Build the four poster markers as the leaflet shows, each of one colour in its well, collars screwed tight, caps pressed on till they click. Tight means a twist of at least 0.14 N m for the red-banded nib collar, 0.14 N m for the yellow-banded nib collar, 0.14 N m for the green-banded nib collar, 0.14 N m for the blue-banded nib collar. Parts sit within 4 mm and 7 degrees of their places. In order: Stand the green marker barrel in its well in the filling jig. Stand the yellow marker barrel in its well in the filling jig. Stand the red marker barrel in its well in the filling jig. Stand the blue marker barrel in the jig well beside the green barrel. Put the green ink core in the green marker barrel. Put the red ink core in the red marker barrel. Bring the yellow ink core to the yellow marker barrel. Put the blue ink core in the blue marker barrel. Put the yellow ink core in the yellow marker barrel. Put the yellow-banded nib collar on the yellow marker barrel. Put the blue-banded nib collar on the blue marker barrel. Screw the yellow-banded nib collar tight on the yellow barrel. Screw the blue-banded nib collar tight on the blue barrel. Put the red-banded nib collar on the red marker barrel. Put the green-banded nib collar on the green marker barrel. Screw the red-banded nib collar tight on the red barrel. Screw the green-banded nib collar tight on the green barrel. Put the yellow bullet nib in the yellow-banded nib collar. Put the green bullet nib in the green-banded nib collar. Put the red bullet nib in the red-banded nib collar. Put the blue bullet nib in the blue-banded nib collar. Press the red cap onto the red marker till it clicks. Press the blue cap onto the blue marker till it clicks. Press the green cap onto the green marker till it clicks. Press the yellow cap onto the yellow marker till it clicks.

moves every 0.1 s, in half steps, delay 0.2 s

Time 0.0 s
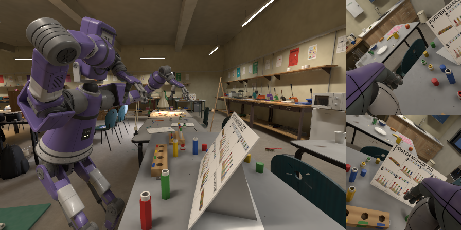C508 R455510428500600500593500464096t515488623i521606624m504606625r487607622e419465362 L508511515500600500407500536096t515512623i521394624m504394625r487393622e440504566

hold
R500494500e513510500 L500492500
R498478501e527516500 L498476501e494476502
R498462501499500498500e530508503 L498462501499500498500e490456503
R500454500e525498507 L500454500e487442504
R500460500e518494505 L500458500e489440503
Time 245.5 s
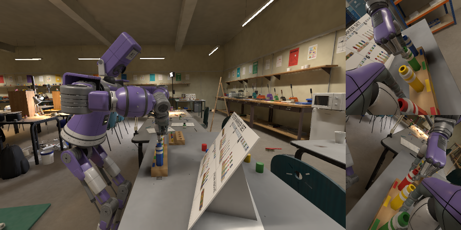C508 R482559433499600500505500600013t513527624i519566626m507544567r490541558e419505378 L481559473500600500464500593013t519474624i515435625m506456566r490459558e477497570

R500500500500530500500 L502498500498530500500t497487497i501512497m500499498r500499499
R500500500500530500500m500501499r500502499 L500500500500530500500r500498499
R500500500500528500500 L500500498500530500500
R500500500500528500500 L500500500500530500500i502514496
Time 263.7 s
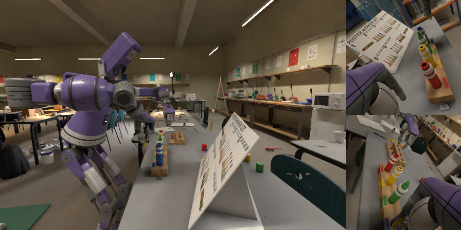C508 R469549405500600500553500585001t515534624i516557626m507544566r490541559e387499370 L491554501500600497457503590015t515474625i515432626m507456574r490460566e461500596

L514556609504496499500e435506547
L513556603502496500500e443506536
L512544583502496500500
L508532560
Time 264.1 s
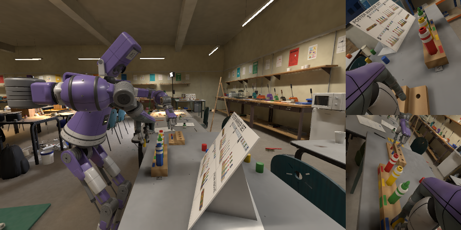C508 R469549405500600500553500585001t515534624i516557626m507544566r490541559e387499370 L494566525500600499454501589015t515474625i515432626m507456574r490460566e446502609

L505516528
L501504508
hold
hold
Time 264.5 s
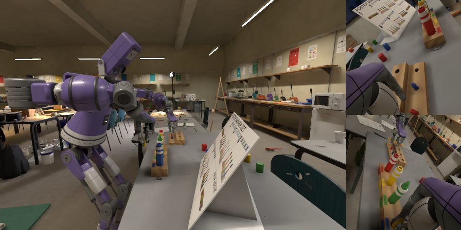C508 R469549405500600500553500585001t515534624i516557626m507544566r490541559e387499370 L496573538500600500452500588015t515474625i515432626m507456574r490460566e438503613

L500508498
L500518498
Rt502506499 L500526500
L500530500t500496500i500504500
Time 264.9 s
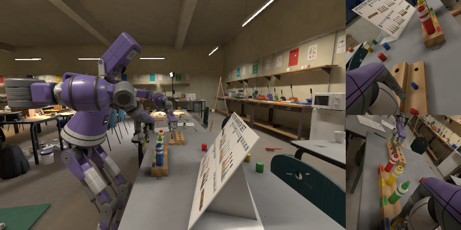C508 R469549405500600500553500585001t515534624i516557626m507544566r490541559e387499370 L496574538500600500452500588015t515474625i515432626m507456574r490460566e439503613

L500528498t500494500i500506500
L500522500t500494500i500507500
L500512500t500494500i501507500
Lt500494500i501507500
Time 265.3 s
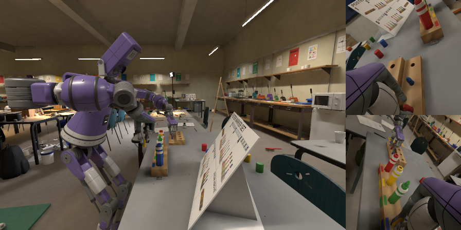C508 R469549405500600500553500585002t516534625i516557626m507544566r490541559e387499370 L496580538500600500452500588009t515470625i515437626m507456574r490460566e440505612

Lt500494500i501507500
Rt500506498 Lt500498499i500503499
Lt501494497i501507497m500500498r500500499
Lt501493497m500500497r500500497
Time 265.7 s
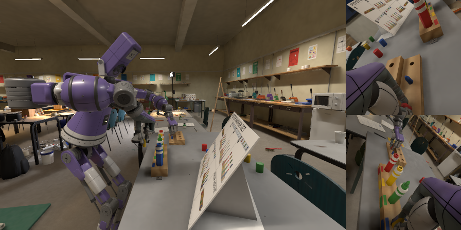C508 R469549405500600500553500585002t516534625i516557626m507544566r490541559e387499370 L496581538500600500452500588002t515466625i516442627m507456574r490460566e440506612

Lt500492498i501507498m500500497
Lm500500497r500500497
R501498504 L500496500i501508498m500500497r500500497
R506492521 L500484500
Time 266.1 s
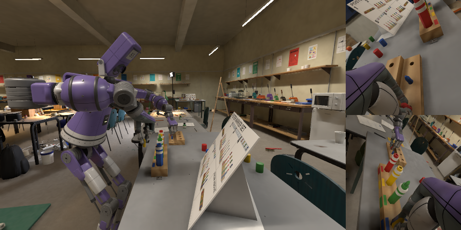C508 R469550405500600500553500585002t516534624i516557626m507544566r490541559e387499370 L496581538500600500452500588001t515465624i516443626m507456571r490460563e440506612

R511482545 L502472500t501493498m500500497r500499498
R520468570502500500500 L502470500
R522458585504500497500 L500474500500500502500
R526456593e551490504 L500484500
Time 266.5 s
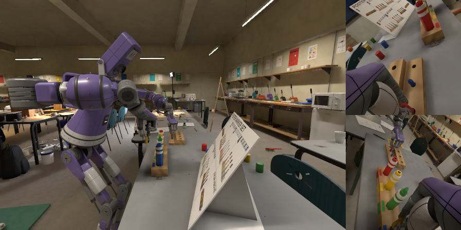C508 R471547412500600500553500585002t516534624i516557626m507544566r490541559e389499370 L496577538500600500452500588001t515465625i516443626m507456568r490459560e440505612

R527458599504498499500
R527464603504498499500
R527476603504500497500
R526496595
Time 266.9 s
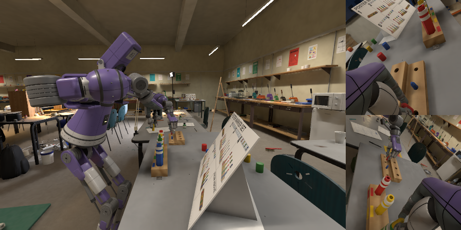C508 R476538433501600502552497585002t516534624i516557626m507544566r490541559e401498371 L496574538499600500452500588001t515465625i516443626m507456567r490459560e439504613

R522516582504500497500e563500524
R512534549t499506499
R503540518
R498528500
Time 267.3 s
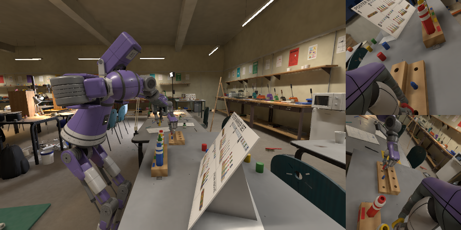C508 R481538452502600504552495585002t516534624i516557626m507544566r490541559e416498376 L496574538500600500452500588001t515465625i516443626m507456567r490459560e439504613

R500508498
hold
hold
R502506500496500503500e511508502 Le496510503
R502512502491500506500
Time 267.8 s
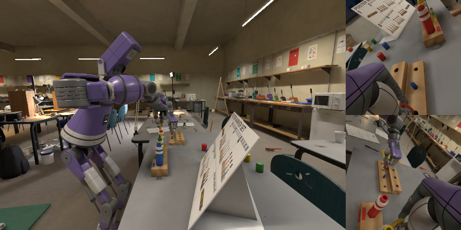C508 R482543453503600505552495585002t515534625i516557626m507544566r490541559e417500377 L496574538499600500452500588001t515465625i516443626m507456567r490459560e439503613

R503516504489500506500
R503516504489500506500
R502522502493500505500
R500522500
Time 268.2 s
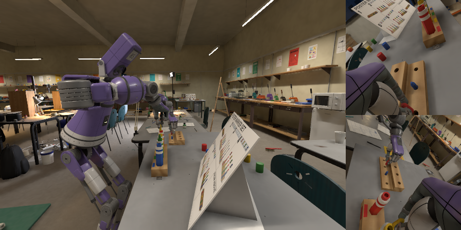C508 R482545453500600499552501585002t515534625i516557626m507544566r490541559e421500378 L496574538500600500452500588001t515465625i516443626m507456567r490459560e439505613

R500520500
R500514500
Lt502493498m500500499r500499499
hold
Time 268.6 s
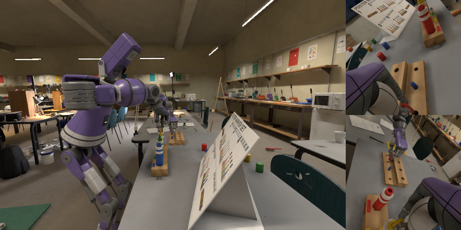C508 R482549453497600496552505585002t515534625i516557626m507544566r490541559e423502379 L496574538499600500452500588001t515465625i516443626m507456567r490459560e439505613

hold
R500504500
R500510500
R500512500t502506498
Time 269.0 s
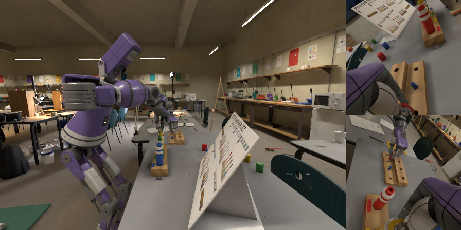C508 R482550453497600496552505585002t515534625i516557626m507544566r490541559e423502379 L496574538499600500452500588001t515466625i516443626m507456566r490458559e439505613

R500512500
hold
hold
hold
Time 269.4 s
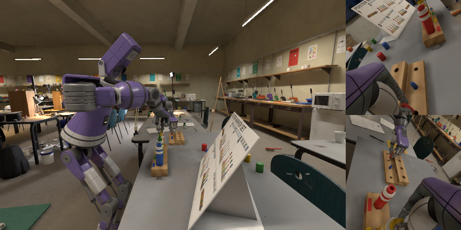C508 R482552453498600496552505585002t516534625i516557626m507544566r490541559e422503379 L496574538499600500452500588001t515466625i516443626m507456566r490458559e439505613

Rt500503499i500497499 L490478500500502500500
Rt499500500i500499500 L478454500498504498500
Rt500499500i500501500 L469428497498508498500
R500496500t500498500i500502500 L461414496498512498500
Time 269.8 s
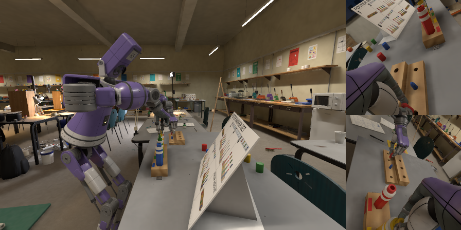C508 R482553453497600496552505585002t516534625i516557626m507544566r490541559e422503379 L495573538499600500452500588001t515466625i516443626m507456566r490458559e438504613

R500476500t500498500i500502500 L451412496496514499500
R501456506t501497500i500503500 L443426497496516499500
R506452534t500493500i499509500m500500502r500499503 L447454497496516499500
R513460565m500501503r500499505e551478528 L455480495496512501500
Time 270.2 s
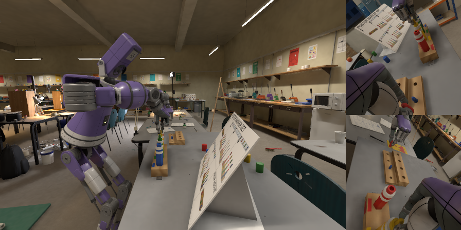C508 R482550453497600496552504585005t516532625i516559626m507544566r490541559e423502379 L486555537502600498459503591001t515466625i516443626m507456566r490458559e430501617

R521490592t499497499i499506499m499501504r500499505e573488547 L477494498498506500500
R524518608502500498500m500500502r500500504e581502560
R523536612m500500502e578514566 L500500500
R523544612m500500502e575520575 L500500500498500502500
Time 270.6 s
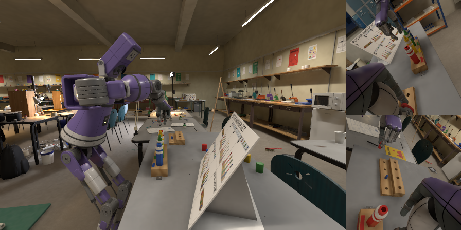C508 R485543466498600496552505585016t516525625i515567626m506545569r490540563e433499385 L477549537503600495468505594001t515466625i516443626m507456566r490458559e424499619

R521550612504500497500e568526580
R520554606e558532582
R521558604m500499501e553536586
R521562602504500497500e543540588
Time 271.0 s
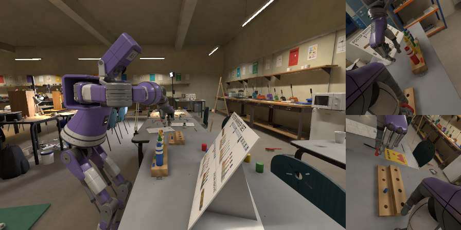C508 R490552490498600497552503585016t515526624i515568625m506545572r490540566e449502401 L477549537502600495468505594001t515466625i516443626m507456566r490458559e424499619

R518568598m500499501e535544587
R517566590m500500501
R514556571m500500501
R510538549
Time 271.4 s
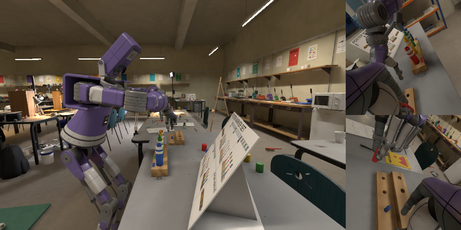C508 R494565512499600499552502585015t515526624i515568625m506544573r490540566e459510420 L477549537502600495468505594001t515466625i516443626m507456566r490458559e424499619

R506522523502500498500
hold
hold
hold
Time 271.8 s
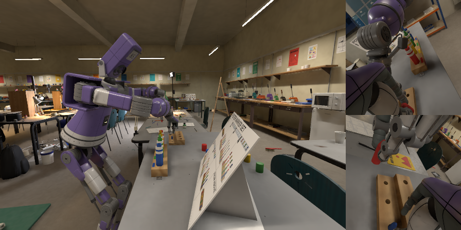C508 R496573523499600499552501585015t515526624i515568625m506544574r490540566e462516432 L477549537502600495468505594001t515466625i516443626m507456566r490458559e424500619

R500508500
R498518500
R498526500
R500526502t500501500i500498500
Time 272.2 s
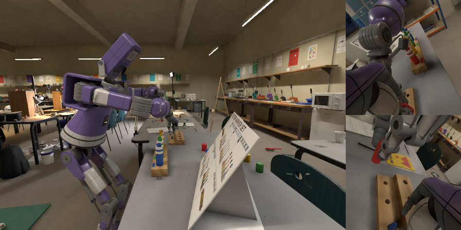C508 R496574523500600500552500585015t515526624i515568625m506544574r490540566e462517431 L477549537502600495468506594001t515466625i516443626m507456566r490458559e424500619

R500524502t500503500i500496500
R500520500i500496500
R500512498t499503500i500496500
Ri500496500
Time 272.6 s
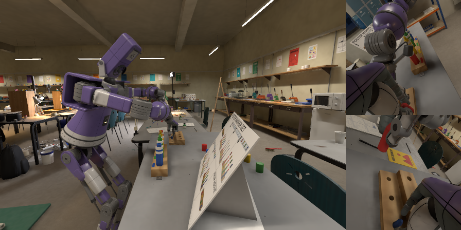C508 R496580523500600500552501585013t515527624i515567625m506544574r490540566e461520432 L477549537502600495468505594001t515466625i516443626m507456566r490458559e424500619

Rt500502500i501496500
Rt500503501i500495500
Ri500496500
Rt500504500i500495500
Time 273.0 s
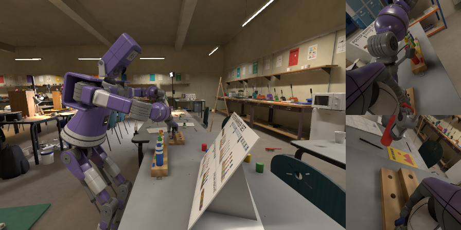C508 R496581523500600500552500585008t515530624i516562625m506544574r490540566e461521432 L477549537502600495468505594001t515466625i516443626m507456566r490458559e424500619

Rt500505500i501495500 Lt500493498
Rt500502500i500499500
R502496500t501505498i501495498r500500499
R501474494502502500500t501506498i501494498m500500497r500500497
